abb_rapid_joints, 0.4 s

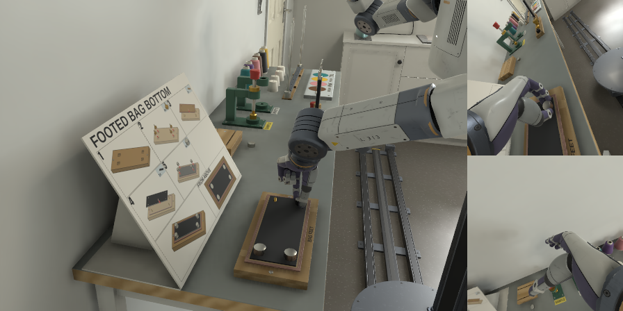R joints 39 64 4 117 -113 84 -91, 543 -361 459, 49 65 -57, 75 -65 -11, 96, tips 15 -12 123, 21 106 124, 4 106 125, -13 107 122, -28 104 102. L joints 73 62 -102 96 117 -46 -72, 469 252 42, 0 0 -100, -6 100 0, 14, tips 15 -33 124, 24 -62 125, 7 -63 125, -10 -43 56, -22 -42 51. Torso joints 782. Base. Camera 576 1036 515, 5 -90 -43, -100 -6 2
T_ROB_R: MoveAbsJ [38.8,63.9,3.6,116.5,-112.9,83.6,-90.8], vmax, fine, tool0;
T_ROB_R: g_MoveTo 96.0;
T_ROB_R: Set_thumb [14.9,-12.0,123.1];
T_ROB_R: Set_index [21.1,105.6,124.2];
T_ROB_R: Set_middle [3.9,106.3,125.3];
T_ROB_R: Set_ring [-12.5,106.7,121.6];
T_ROB_R: Set_little [-28.1,104.4,102.2];
T_ROB_L: MoveAbsJ [73.5,61.9,-102.0,96.3,117.3,-45.5,-72.0], vmax, fine, tool0;
T_ROB_L: g_MoveTo 14.2;
T_ROB_L: Set_thumb [15.1,-32.8,123.9];
T_ROB_L: Set_index [23.8,-61.6,124.8];
T_ROB_L: Set_middle [6.7,-62.6,125.1];
T_ROB_L: Set_ring [-9.8,-42.9,55.8];
T_ROB_L: Set_little [-21.9,-41.7,50.6];
Set_torso [782.1];
Set_base [0.0,0.0,0.0];

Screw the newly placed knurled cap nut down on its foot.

T_ROB_R: MoveAbsJ [39.0,63.9,3.7,116.3,-112.7,83.7,-90.9], vmax, fine, tool0;
T_ROB_L: MoveAbsJ [74.5,47.1,-99.6,80.3,118.5,-80.1,-114.4], vmax, fine, tool0;
T_ROB_L: g_MoveTo 0.0;
T_ROB_L: Set_thumb [13.1,-42.7,121.0];
T_ROB_L: Set_index [22.8,-58.6,123.9];
T_ROB_L: Set_middle [6.6,-57.3,123.0];
T_ROB_L: Set_ring [-10.7,-42.9,55.8];
T_ROB_L: Set_little [-21.6,-41.7,50.6];
Set_torso [780.5];
Set_base [-0.1,-0.1,0.0];
